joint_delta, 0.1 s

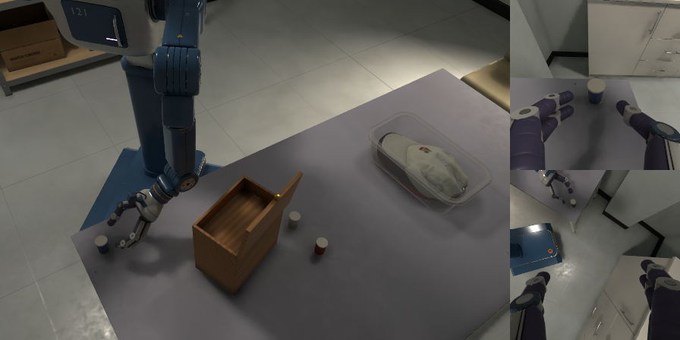R joints 172 10 102 2 -54 8, 539 -230 483, 25 18 -95, 95 -21 21, 126, tips 0 -75 146, 12 74 147, -12 74 147. L joints 101 14 102 121 -55 -95, 553 150 56, 56 -61 -56, -74 -67 0, 61, tips 0 40 146, 12 -39 147, -12 -39 147. Torso joints 774. Camera 1106 563 1060, -65 -7 -76, -19 98 7

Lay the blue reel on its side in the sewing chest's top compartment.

R500500500500500500500 L490486486509498508491t500495500i500505500m500505500
